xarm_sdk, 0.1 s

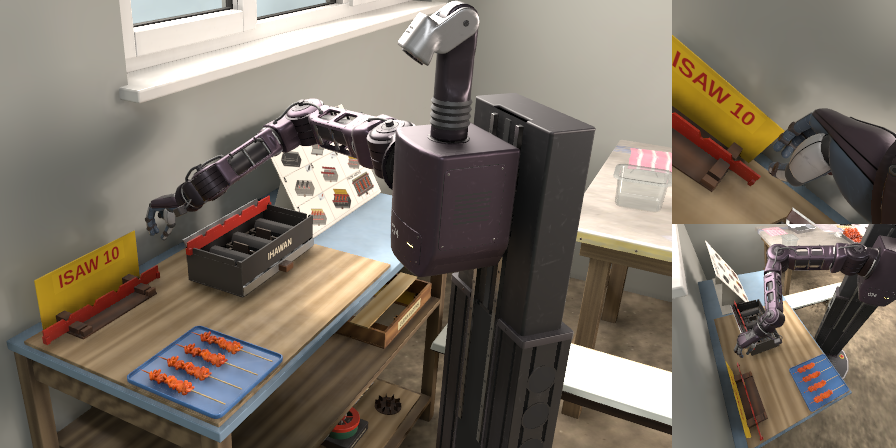R 487 -498 153, 20 -18 -96, 64 -72 27, 13, tips 12 27 104, 20 52 105, 5 53 105, -8 33 56, -18 33 50. Base. Camera 614 998 844, -31 -85 -41, -94 34 2
arm.set_servo_cartesian([487.5, -498.2, 153.5, 164.5, -1.4, 41.7])
arm.set_gripper_position(139)
arm.move_thumb(12.4, 26.7, 104.5)
arm.move_index(19.9, 52.1, 105.2)
arm.move_middle(4.9, 52.7, 105.4)
arm.move_ring(-8.3, 33.5, 55.6)
arm.move_little(-18.0, 33.0, 49.8)
base.move(0.0, 0.0, 0.0)

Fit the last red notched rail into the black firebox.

arm.set_servo_cartesian([535.4, -472.1, 140.0, 161.7, -0.9, 41.3])
arm.set_gripper_position(137)
arm.move_thumb(11.6, 26.3, 104.6)
arm.move_index(19.9, 52.2, 105.2)
arm.move_middle(4.9, 52.8, 105.4)
arm.move_ring(-8.4, 33.4, 55.5)
arm.move_little(-17.4, 33.1, 49.4)
